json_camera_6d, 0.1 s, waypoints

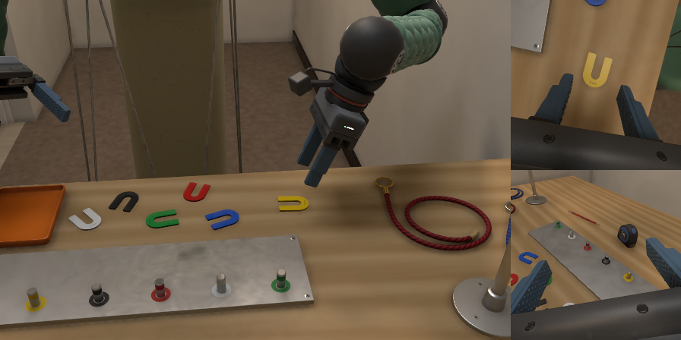R -311 -72 700, 72 59 -37, -56 19 -81, 110. L 85 -3 827, -37 81 46, -11 -53 84, 52. Camera 532, 1 -83 -56
{"right": {"position": [-0.311, -0.072, 0.700], "rotation": [0.407, -0.785, -0.466, -0.563, 0.186, -0.805], "gripper": 0.110}, "left": {"position": [0.085, -0.003, 0.827], "rotation": [-0.921, -0.265, -0.285, -0.109, -0.528, 0.842], "gripper": 0.052}}

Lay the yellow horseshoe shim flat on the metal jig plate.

{"right": {"position": [-0.312, -0.073, 0.700], "rotation": [0.406, -0.786, -0.465, -0.563, 0.186, -0.805], "gripper": 0.110}, "left": {"position": [0.075, 0.010, 0.837], "rotation": [-0.944, -0.242, -0.225, -0.055, -0.557, 0.828], "gripper": 0.052}}
